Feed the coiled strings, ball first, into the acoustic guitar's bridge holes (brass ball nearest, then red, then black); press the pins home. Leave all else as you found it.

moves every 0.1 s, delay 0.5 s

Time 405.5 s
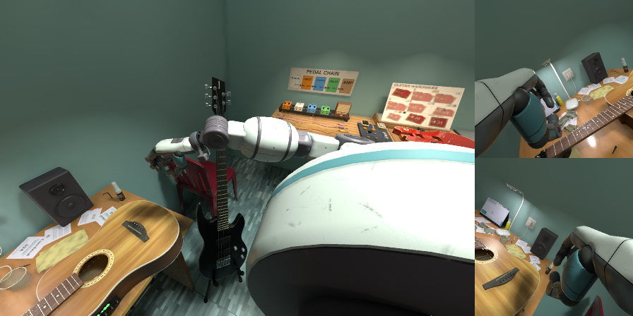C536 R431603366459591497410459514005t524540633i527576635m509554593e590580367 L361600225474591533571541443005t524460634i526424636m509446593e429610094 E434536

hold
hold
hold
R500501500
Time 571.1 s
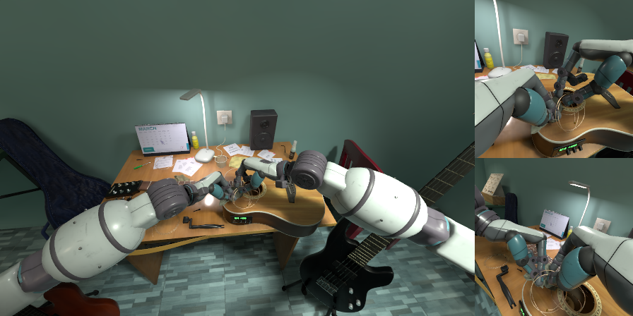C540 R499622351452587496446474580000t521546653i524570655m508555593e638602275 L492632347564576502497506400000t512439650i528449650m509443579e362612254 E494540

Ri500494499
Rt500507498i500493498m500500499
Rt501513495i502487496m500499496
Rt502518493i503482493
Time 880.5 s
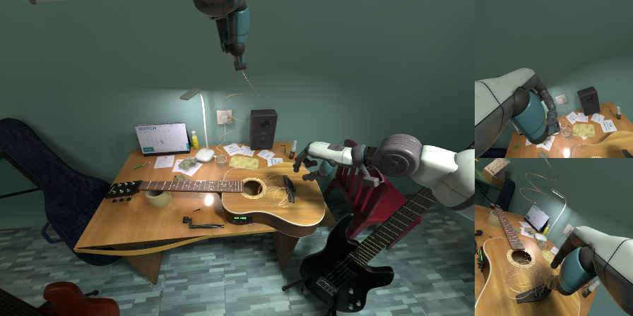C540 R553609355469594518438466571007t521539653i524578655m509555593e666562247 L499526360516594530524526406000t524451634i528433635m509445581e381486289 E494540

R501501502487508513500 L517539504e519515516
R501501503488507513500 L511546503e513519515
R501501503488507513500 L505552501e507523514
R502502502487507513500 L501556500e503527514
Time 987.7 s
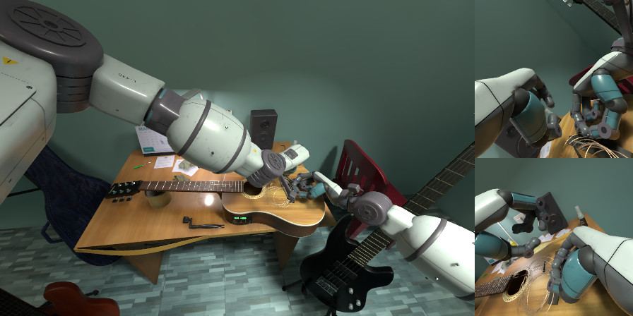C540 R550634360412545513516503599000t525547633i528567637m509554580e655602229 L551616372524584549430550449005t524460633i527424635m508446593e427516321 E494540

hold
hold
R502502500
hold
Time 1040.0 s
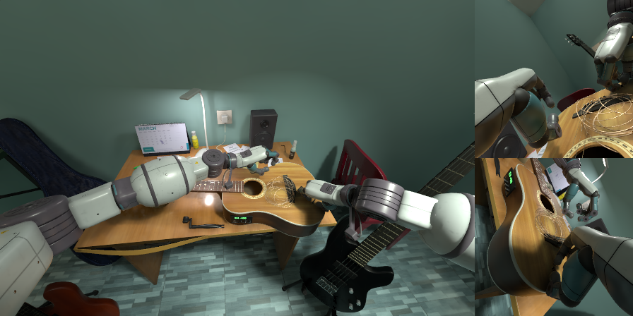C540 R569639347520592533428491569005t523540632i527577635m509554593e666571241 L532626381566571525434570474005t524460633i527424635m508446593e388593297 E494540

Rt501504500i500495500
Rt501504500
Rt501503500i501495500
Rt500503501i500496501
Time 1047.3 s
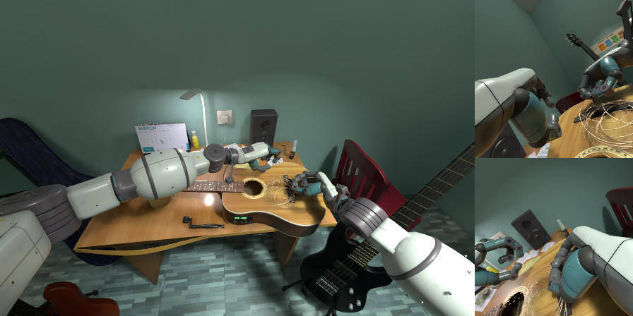C540 R551630363422545543549503587000t524547634i527568635m509554585e644618221 L534621381564574520431567472005t524460633i527424635m508446593e389584302 E494540

L527498503486504511500e549469519
L527500503486505511500e552476516
L526504503486504511500e552485513
L524511503486504511500
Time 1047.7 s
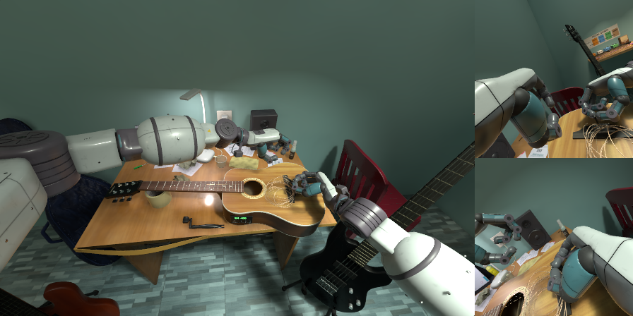C540 R551631363421545543549503587000t524547634i527568635m509554585e644619221 L539612382555584503422552465005t524460633i527424635m508446593e398557314 E494540

L521525502487504511500
L518536502488503510500
L514544502490503508500
L510547502492502506500e539535498
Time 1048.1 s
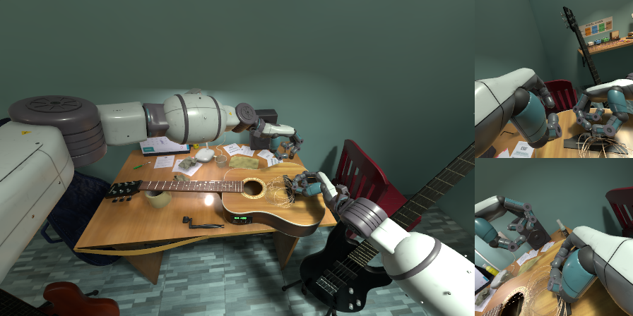C540 R551631363422545543549503587000t524547634i527568635m509554585e644618221 L550611382539590480413529461005t524460633i527424635m508446593e416545321 E494540

L506536501495501504500e527532497
L503519500e511518497
hold
hold
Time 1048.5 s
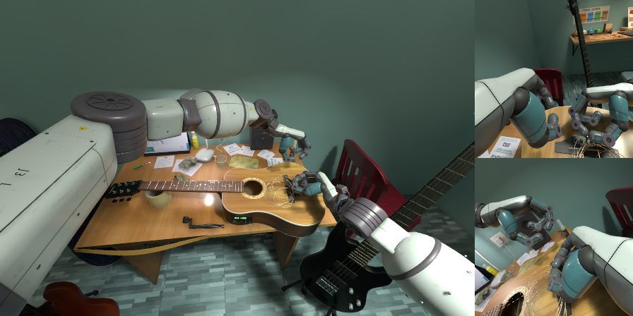C540 R551631363422545543549503587000t524547634i527568635m509554585e644618221 L558620382524589461408509463005t524460633i527424635m508446593e438547325 E494540

hold
R501502499
R502505499
R501505499
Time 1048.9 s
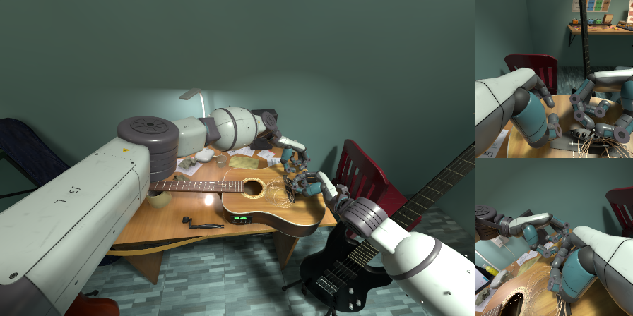C540 R551631363421545543549503587000t524547634i527568635m509554585e644618221 L560634382518586452407500464005t524460633i527424635m508446593e449559324 E494540

R501504499
hold
hold
Rt499502499
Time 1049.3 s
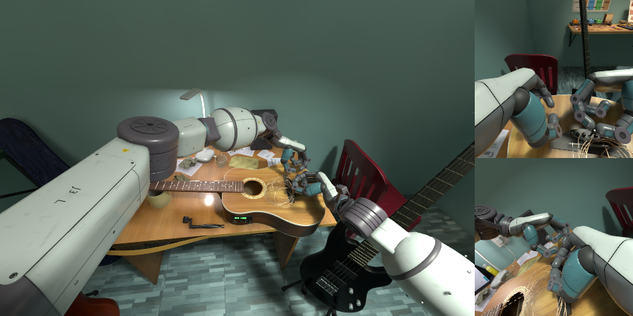C540 R551631363421545543549503587000t524547634i527568635m509554585e644618221 L561634382518586453407500464005t524460633i527424635m508446593e449559324 E494540

hold
hold
R499500501
hold
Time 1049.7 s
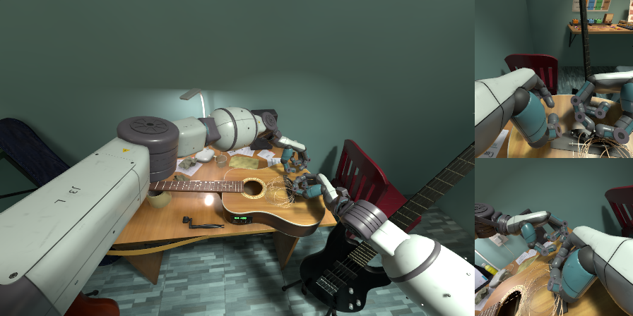C540 R552633362422545543549503587000t524547634i527568635m509554585e644619220 L561634382518586453407500464005t524460633i527424635m508446593e449558324 E494540

hold
hold
R499500500
R499500499
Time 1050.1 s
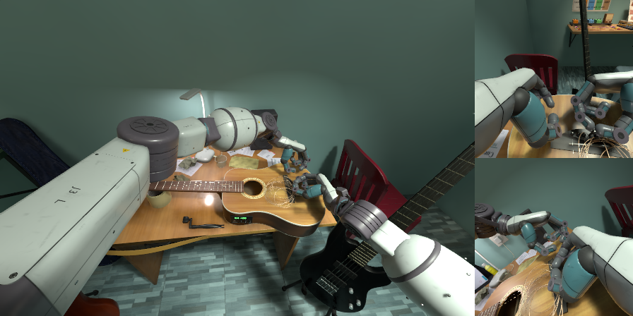C540 R551632362421545543549503587000t524548634i527568635m509554585e644619220 L561634382518586453407500464005t524460633i527424635m508446593e449558324 E494540

R499500499
R499500499
hold
hold
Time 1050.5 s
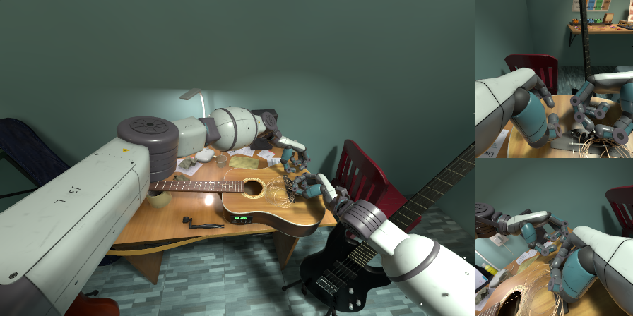C540 R551632363421545543549503587000t523548634i527568635m509554585e644619220 L561634382518586453407500464005t524460633i527424635m508446593e449558324 E494540

hold
R500501500
R501502500
R501503500
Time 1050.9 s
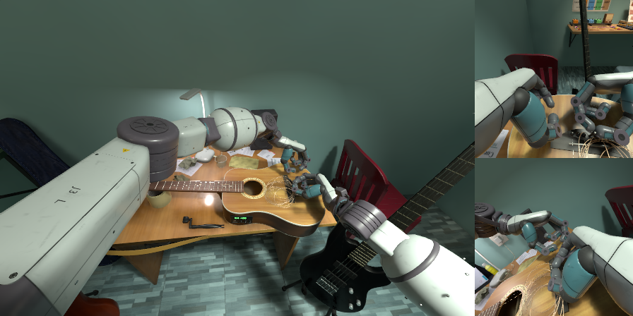C540 R551632362421545543549503587000t523548634i527568635m509554585e643619220 L561634382518586453407500464005t524460633i527424635m508446593e449558324 E494540

R500503500
hold
hold
hold
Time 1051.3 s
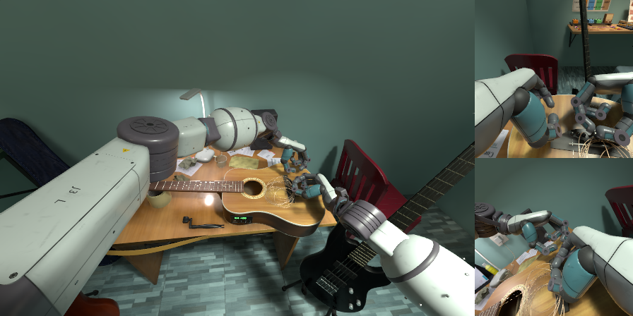C540 R551632362421545543549503587000t523548634i527568635m509554585e643619220 L561634382518586453407500464005t524460633i527424635m508446593e449558324 E494540

hold
hold
hold
hold
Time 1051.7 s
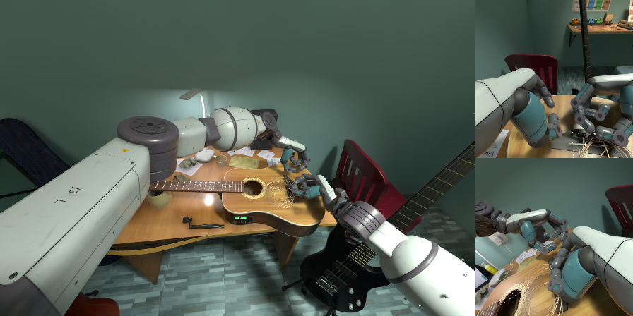C540 R551634362421545543549503587000t523548634i527568635m509554585e643620220 L561634382518586453407500464005t524460633i527424635m508446593e449558324 E494540

hold
hold
R501501500
R501502500
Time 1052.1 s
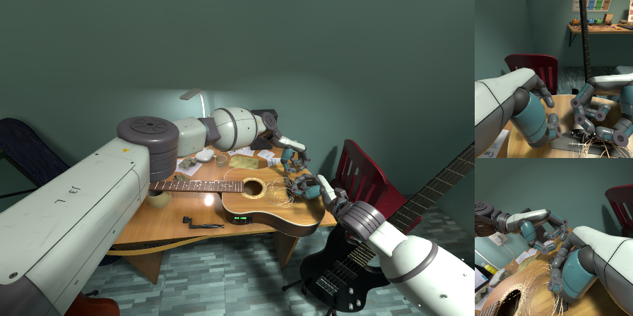C540 R551634362421545543549503587000t523548634i527568635m509554585e643620220 L561634382518586453407500464005t524460633i527424635m508446593e449558324 E494540

R501503500
Rt501502499
R500501500
R500501500
hold
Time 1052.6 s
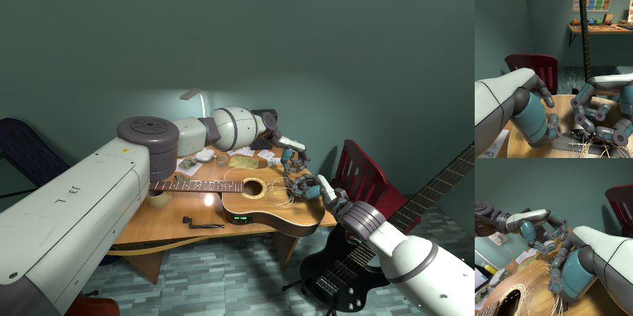C540 R551634362421545543549503587000t523548634i527568635m509554585e643620220 L561634382518586453407500464005t524460633i527424635m508446593e449558324 E494540

hold
hold
R500500501500494500500
R500500501500488500500
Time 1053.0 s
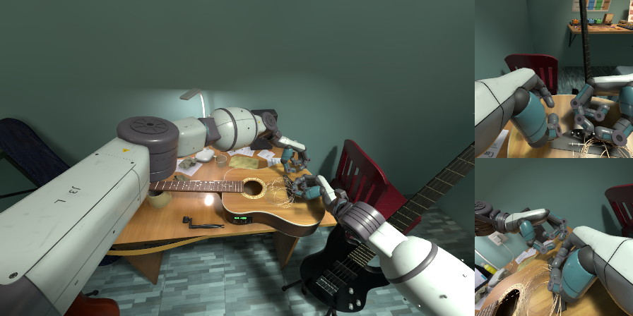C540 R551634362421545543549503587000t524548634i527568635m509554585e643620220 L561634382518586453407500464005t524460633i527424635m508446593e449558324 E494540

R502500502500486500500t500503499
R503501502499488500500t500503498i500497498m500500499
R503501502500491500500t500504498i501496498m500500498
R502501501500494500500m500501497
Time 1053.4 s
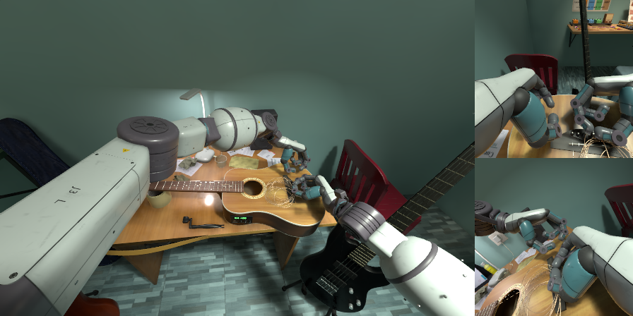C540 R551634362421545542549503587000t524548634i527568635m509554585e643620220 L561634382518586453407500464005t524460633i527424635m508446593e449558324 E494540

R502502500500495500500m500501497
R502502500500496500500
Rm500500498
Rt500505498i501495498m500500498
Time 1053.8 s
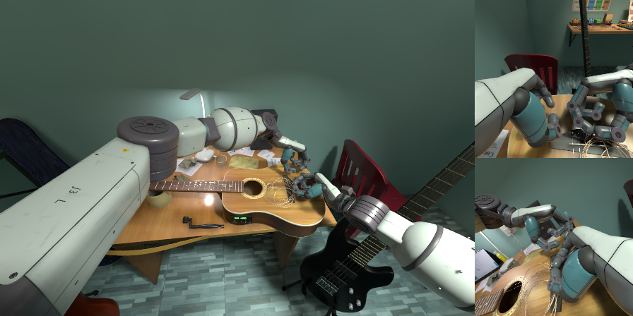C540 R551635362415545528533504594000t524548634i527568635m509554584e654603228 L561634382518586453407500464005t524460633i527424635m508446593e449558324 E494540

hold
hold
Rt499505497
Rt499502499i500498499
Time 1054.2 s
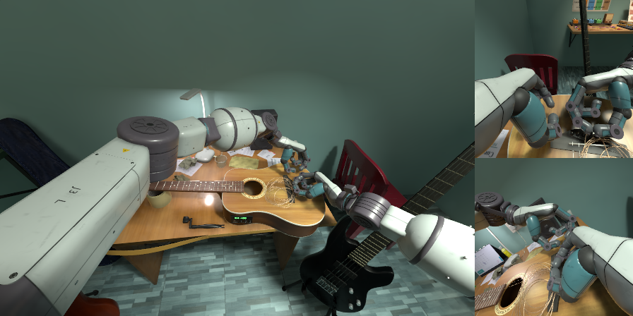C540 R552635362414545523527503596000t525548634i528568635m509555581e659594233 L561634382518586453407500464005t524460633i527424635m508446593e449558324 E494540

R500500500t499500500i500501500
Rt500499500
hold
Rt500498500i500502500
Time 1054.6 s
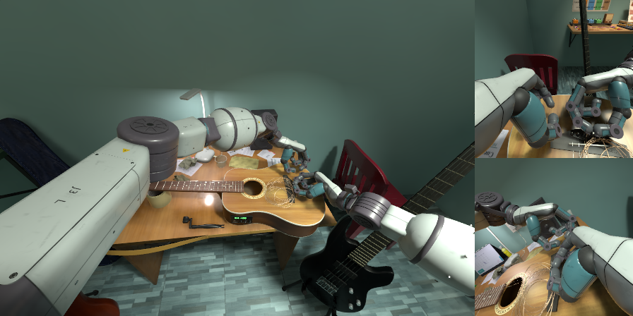C540 R552635362414545523527503596000t525548634i528568636m509555579e659593234 L561634382518586453407500464005t524460633i527424635m508446593e449559324 E494540

Rt500497500
Rt500493500i499505500m500500501
Rt499492500i499505500m500499506
Rt499493500m500500507
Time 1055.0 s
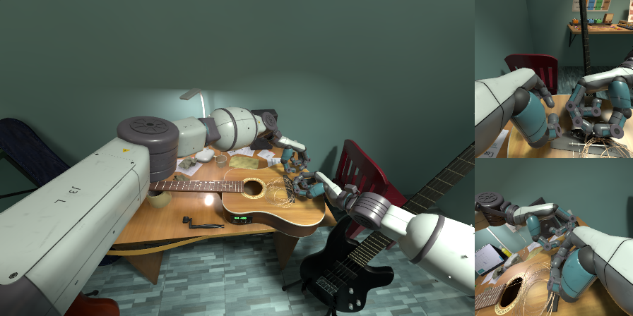C540 R552635362414545523527503596000t525548634i528569636m509555579e659593233 L561634382518586453407500464005t524460633i527424635m508446593e449558324 E494540

R500499500t498495500m500500507
R500498500m500500507
R500497500t499499500m500499506
R500497500t500503500m500499505
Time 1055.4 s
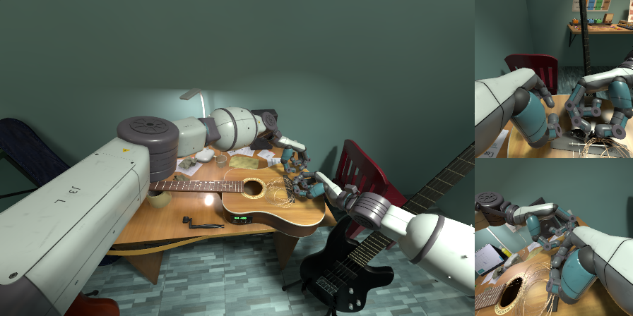C540 R552635362414545523527503596000t526543633i527572636m509555580e659593233 L561634382518586453407500464005t524460633i527424635m508446593e449558324 E494540

hold
Rt500503500
Rt500502500
hold
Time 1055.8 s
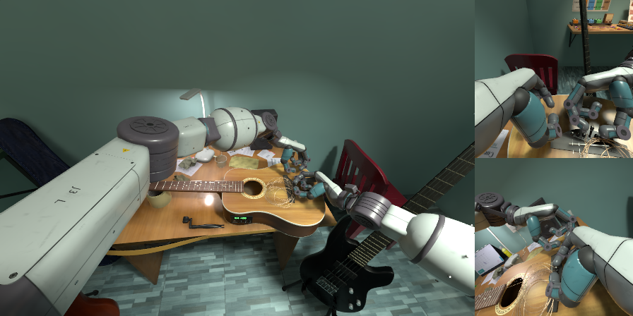C540 R552634362414545523527503596007t524538633i527575636m509555588e659593233 L561634382518586453407500464005t524460633i527424635m508446593e449558324 E494540

hold
hold
hold
hold
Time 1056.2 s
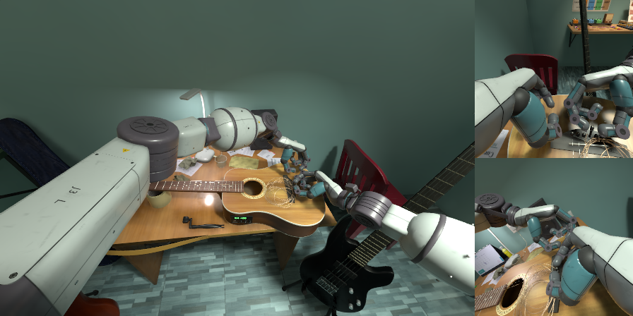C540 R552634362414545523527503596003t524541633i527575636m509554593e659592233 L561634382518586453407500464005t524460633i527424635m508446593e449558324 E494540

hold
hold
hold
hold
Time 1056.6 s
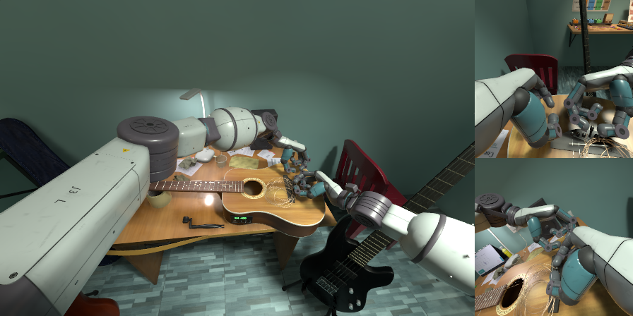C540 R552634362414545523527503596003t524541633i527575636m509554593e659592233 L561634382518586453407500464005t524460633i527424635m508446593e449558324 E494540

R501501500
hold
R502501501
R501501501
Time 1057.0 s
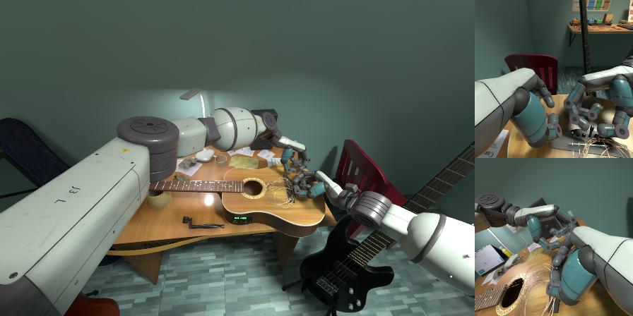C540 R552634362414545523527503596003t524541633i527575636m509554593e659592233 L561634382518586453407500464005t524460633i527424635m508446593e449558324 E494540

hold
hold
hold
Rt500503500i500496500
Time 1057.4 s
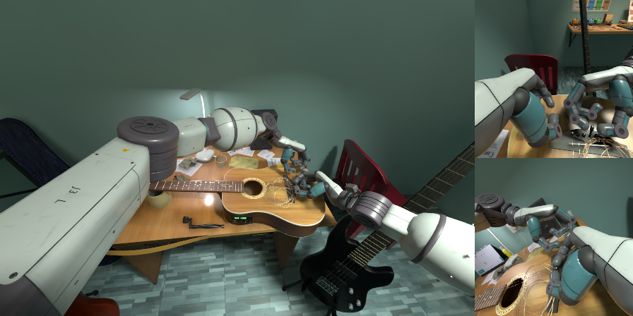C540 R552634362414545523527503596003t524541633i527575636m509554593e659592233 L561634382518586453407500464005t524460633i527424635m508446593e449558324 E494540

Rt500505500i500495500
Ri500495500
Rt500504500i501494500
Rt500499499i500499499
Rt500501499i500498498m500500499
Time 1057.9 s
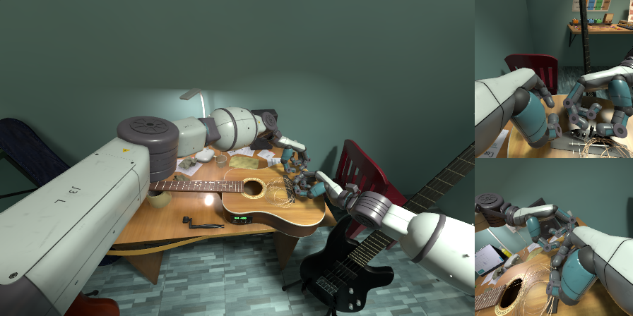C540 R552634362414545523527503596003t524541633i527575636m509554593e659592234 L561634382518586453407500464005t524460633i527424635m508446593e449558324 E494540

Rt501503497i501497497m500499496
hold
Rm500500496
Rt500503499m500500496
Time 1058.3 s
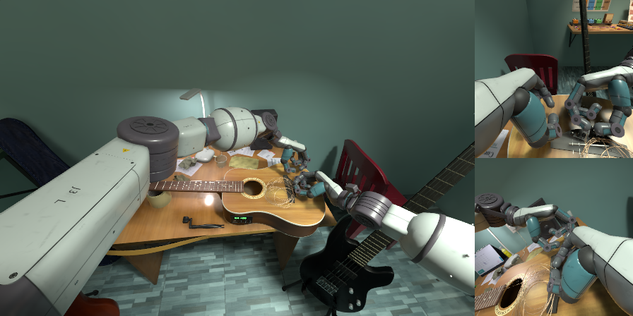C540 R552634362414545523527503596000t524545634i527570636m509554593e659592234 L561634382518586453407500464005t524460633i527424635m508446593e449558324 E494540

Rm500500496
Rm500500496
Rm500500496
hold
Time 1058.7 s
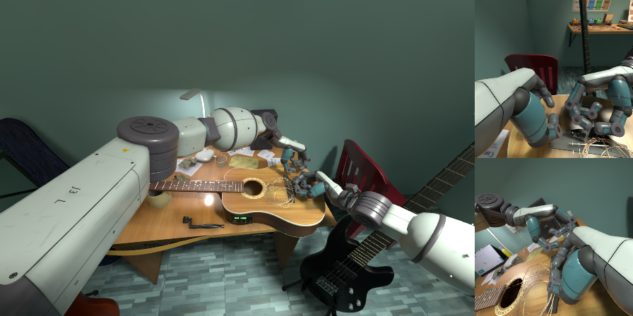C540 R552634362414545523527503596000t524545632i527569635m509553590e659592234 L561634382518586453407500464005t524460633i527424635m508446593e449558324 E494540

Rt501503499m500500496
hold
R499500500
R498500501m500502499
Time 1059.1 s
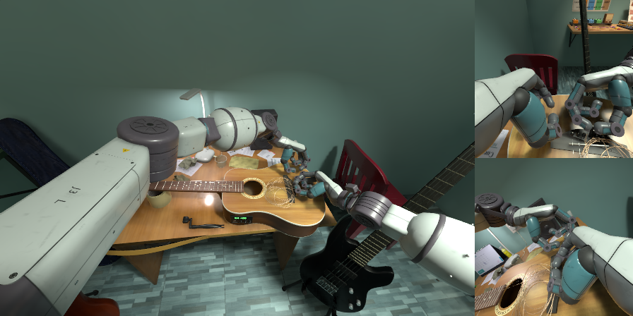C540 R552634362414545523527503596000t524546632i528569635m509553585e659592234 L561634382518586453407500464005t524460633i527424635m508446593e449558324 E494540

R497500501
R497500501
R497500501
R498500501
